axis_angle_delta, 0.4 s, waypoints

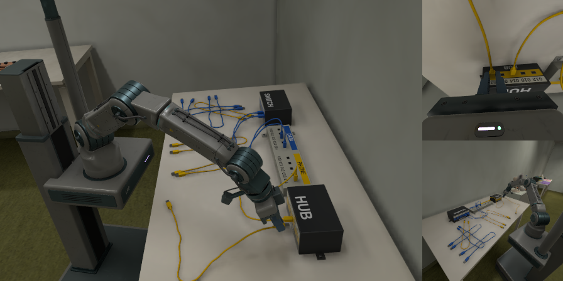R 727 -273 87, 38 9 -92, -23 97 0, 13. Base. Camera 755 -984 816, -22 81 -54, 97 21 -8

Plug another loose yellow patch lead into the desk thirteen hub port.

position: 0.5 -0.3 -3.5; rotation: -0.01 -0.36 -0.93 1.2; gripper: 0.0
base: 0.0 0.0 0.0
